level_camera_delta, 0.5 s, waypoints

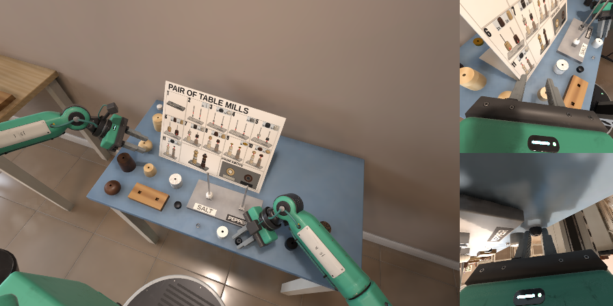R 62 786 169, -64 70 -31, 43 0 -90, 23. L -274 680 465, 74 67 2, 2 0 -100, 40. Base. Camera 806, 4 84 54, 100 -4 0

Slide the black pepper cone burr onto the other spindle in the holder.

R528312557499527500486 L500500500 B500500500
